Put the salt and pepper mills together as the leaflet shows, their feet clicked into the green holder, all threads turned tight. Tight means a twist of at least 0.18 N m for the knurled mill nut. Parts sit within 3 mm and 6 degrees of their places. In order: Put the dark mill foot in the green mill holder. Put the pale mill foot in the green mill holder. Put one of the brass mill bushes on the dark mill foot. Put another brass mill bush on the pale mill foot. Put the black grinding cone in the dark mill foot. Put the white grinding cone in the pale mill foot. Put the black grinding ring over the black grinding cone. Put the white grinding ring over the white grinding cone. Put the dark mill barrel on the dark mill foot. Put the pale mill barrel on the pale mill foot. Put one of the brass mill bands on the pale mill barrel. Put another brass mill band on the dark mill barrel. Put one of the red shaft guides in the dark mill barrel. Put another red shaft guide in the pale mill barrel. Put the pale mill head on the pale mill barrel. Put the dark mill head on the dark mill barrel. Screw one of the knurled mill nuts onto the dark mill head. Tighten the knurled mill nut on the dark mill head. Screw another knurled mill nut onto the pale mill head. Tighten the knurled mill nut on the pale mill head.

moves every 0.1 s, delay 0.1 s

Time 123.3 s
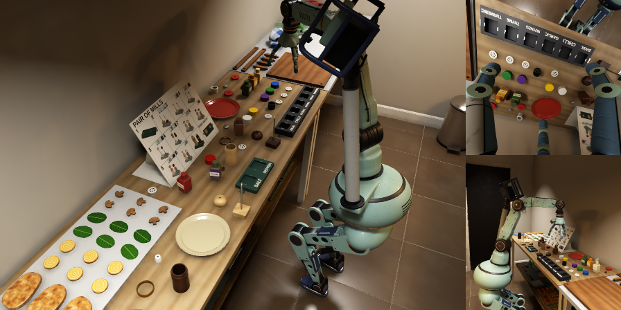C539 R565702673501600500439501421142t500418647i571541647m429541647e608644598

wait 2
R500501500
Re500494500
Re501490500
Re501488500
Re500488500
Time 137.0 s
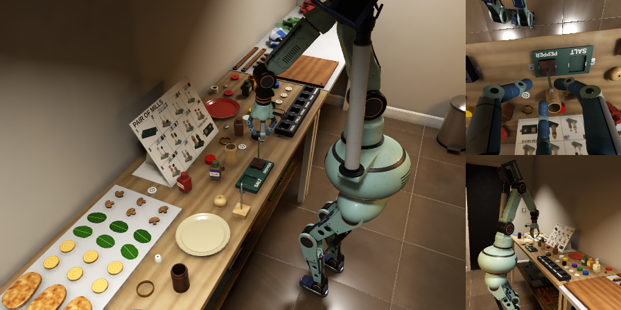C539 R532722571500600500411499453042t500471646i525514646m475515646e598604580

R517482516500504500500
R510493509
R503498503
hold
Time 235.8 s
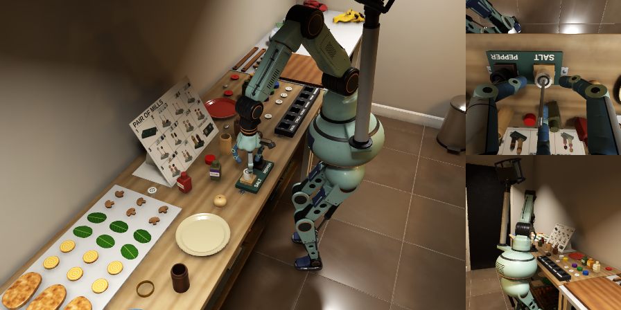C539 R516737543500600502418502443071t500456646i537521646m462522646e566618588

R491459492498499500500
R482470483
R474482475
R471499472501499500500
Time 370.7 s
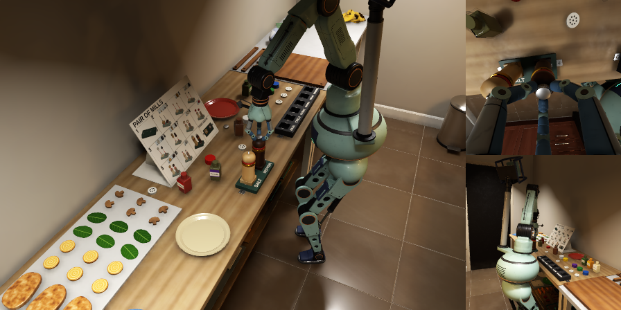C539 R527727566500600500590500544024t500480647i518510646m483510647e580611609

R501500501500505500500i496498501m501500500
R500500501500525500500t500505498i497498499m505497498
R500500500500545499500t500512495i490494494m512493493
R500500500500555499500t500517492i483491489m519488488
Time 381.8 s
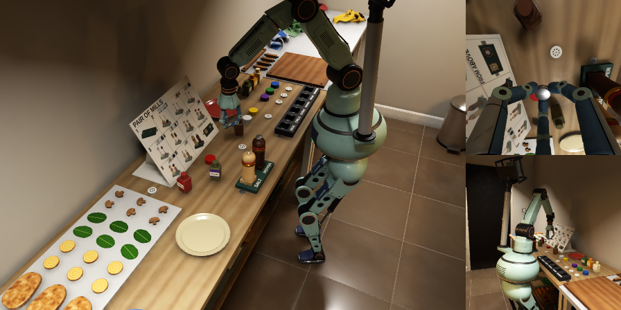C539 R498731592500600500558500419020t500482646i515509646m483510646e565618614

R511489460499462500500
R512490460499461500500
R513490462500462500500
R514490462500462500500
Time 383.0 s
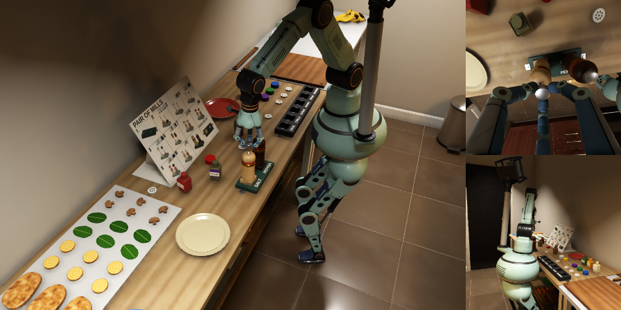C539 R517720544500600500591500540020t500482646i515508646m483510646e573619597

R501502498500500500500
hold
hold
R500500500
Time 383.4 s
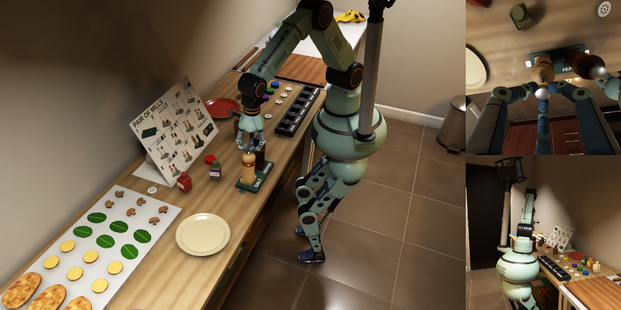C539 R518721543500600500591500540020t500482646i515508646m483510646e573619596

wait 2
R499501501i489490493m511491494
R497502502
R497503502
R497503502
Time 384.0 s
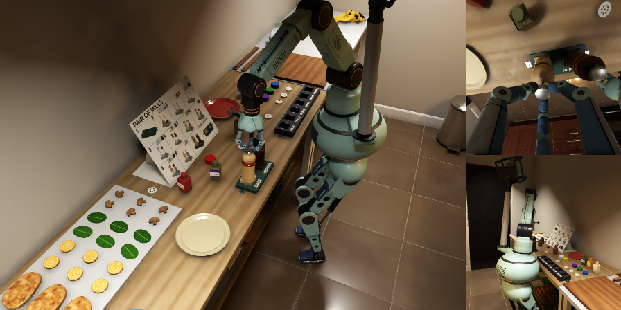C539 R517722543500600500591500540020t500481646i515508646m483509646e572619596

R497503502
R498503502
R499504501
R500505501
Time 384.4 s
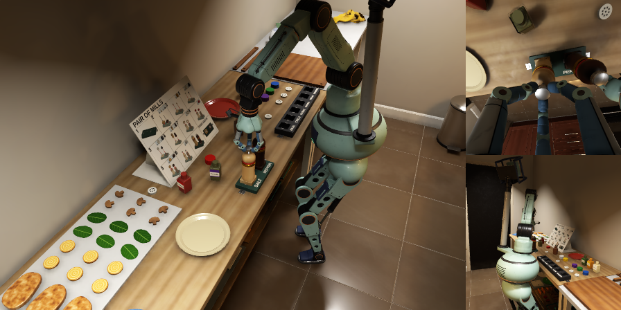C539 R516723544500600500591500540020t500481646i515508646m483509646e571620596

R500505500
R500504500
R500505500
R500505500
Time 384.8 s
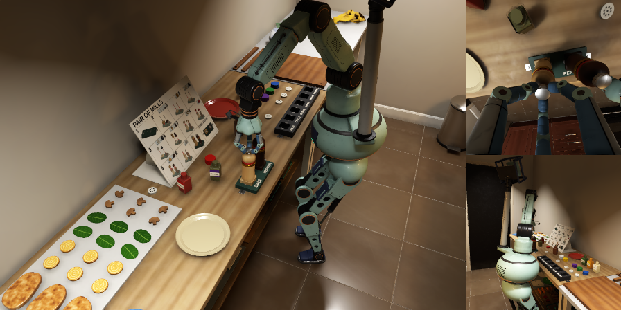C539 R516725544500600500591500540020t500481646i515508646m483509646e571620595

hold
R500500500
hold
hold
hold
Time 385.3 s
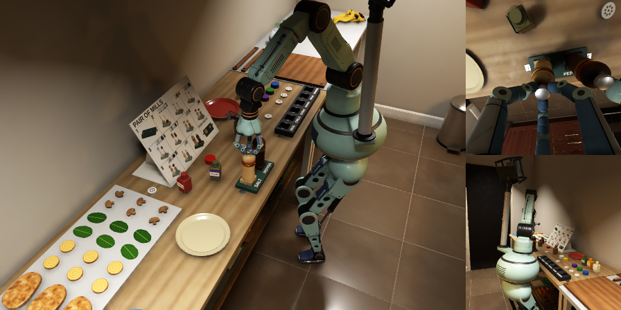C539 R516726544500600500591500540020t500481646i515508646m483509646e571621595

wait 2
R500500500500524500500
R500500500500549500500
R500500500500558500500i489492494m510490494
R500501500500557499500
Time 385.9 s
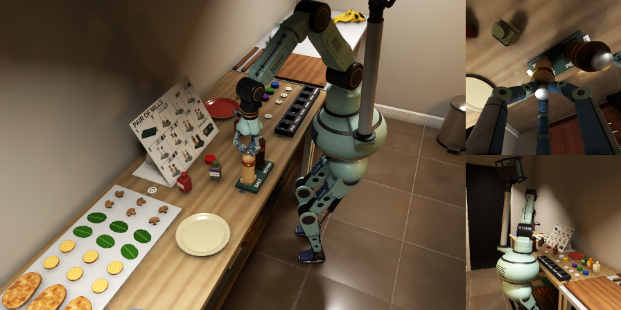C539 R516726544500600500599500484020t500481646i515508646m483510646e571620595

R500501500500558499500
R500500500500558500500
R500500499500559500500
R500501499500558499500
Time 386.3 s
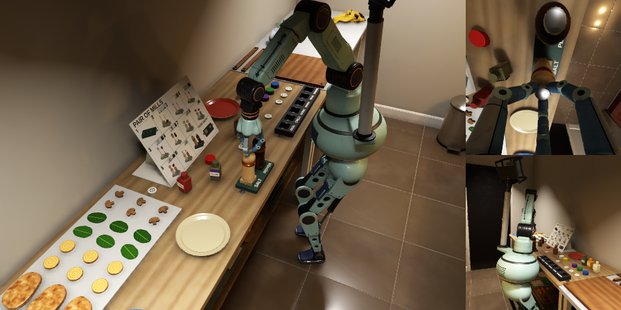C539 R516726543499600500550500413020t500481646i515508646m483509646e571620595

R500501500500557499500
R500500500500558499500
R500500500500558500500
R500501500500558500500
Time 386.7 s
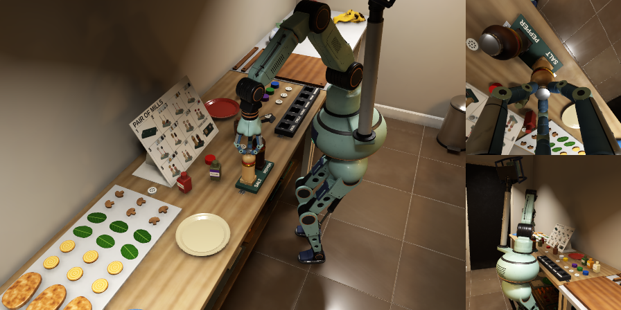C539 R516726543500600500465500406020t500482646i515508646m483509646e571621595

R500501500500557499500
R500501500500559499500
R500501500500559500500
R500500500500557500500
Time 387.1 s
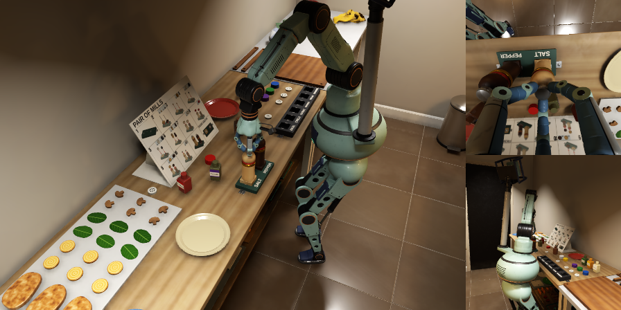C539 R516726543500600500405500468020t500482646i515508646m483509646e571621595

R500500500500557500500
R500501500500558500500
R500501500500557500500
R500501500499559500500
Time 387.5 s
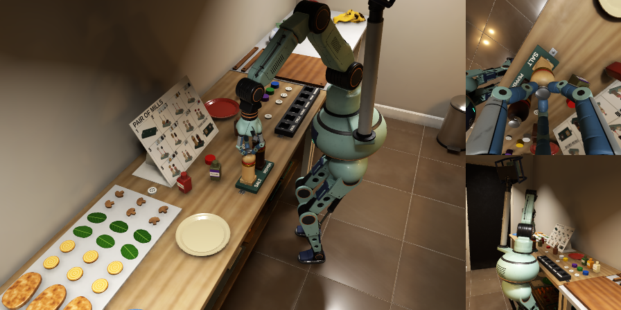C539 R516726543500600500414500552020t500482646i515508646m483509646e571621595

R500501500499558500500
R500500500500557499500
R500501500500558499500
R500501500500558500500
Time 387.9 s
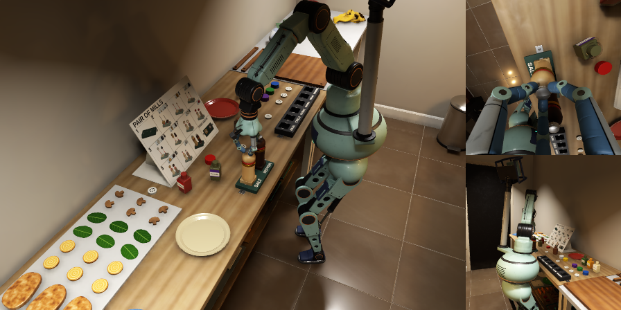C539 R516726544500600500487500599020t500482646i515508646m483509646e570621595

R500500500500557500500
R500501500500554500500
R500501500500534500500
R500500500500511500500
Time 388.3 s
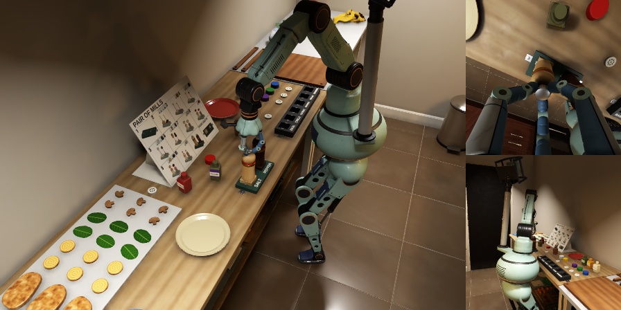C539 R516726544500600500555500584020t500481646i515508646m483509646e571621595

hold
hold
R500501499500499500500t500506497i495496497m505495497
R500501499500494500500t500500501i499500500m501500500
R500500500500475500500t500498500i502501500m498501500
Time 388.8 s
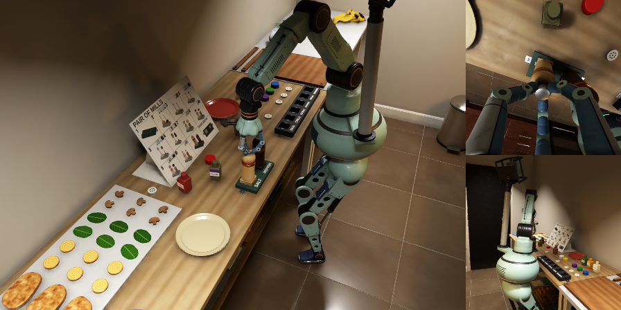C539 R516726544500600500555500584021t500481646i515508646m483509646e571621595

R500500500500456500500t500496500i504501500m496502500
R500500499500446500500t500496499i504501500
R500500499500444500500m498501500
R501499500500445501500t500498500i503502500m499501500
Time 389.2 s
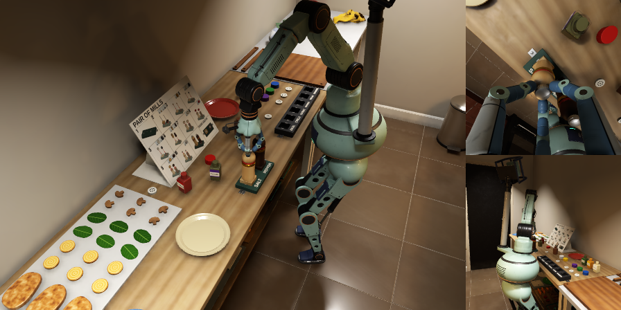C539 R516726544500600500491500600029t500477646i519510646m480511646e571621595

R501499500500445501500
R500499500500444500500i502502500
R499500500500444500500t500499500
R500500500500445500500m499501500
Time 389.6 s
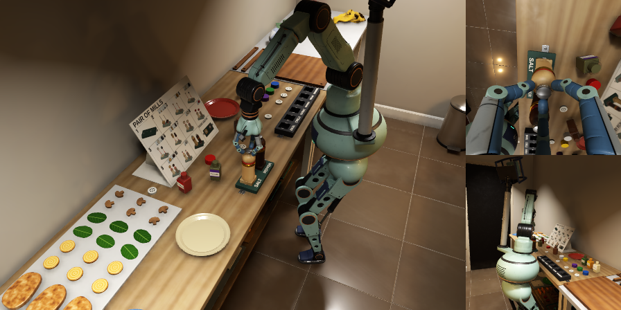C539 R516726544500600500420500560032t500476646i521512646m479511646e571621595

R500500500500445500500m499501501
R500500500500446500500
R500500500500445500500
R500500500500444500500
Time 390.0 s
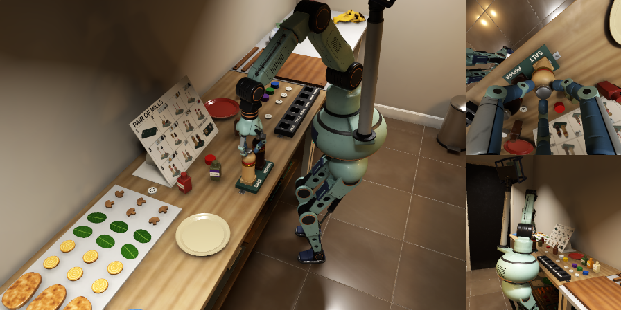C539 R516726544500600500402500482034t500475646i522512646m478512647e571621595

R500500500500444500500
R500501500500446501500
R500500500500446501500
R500500500500445500500
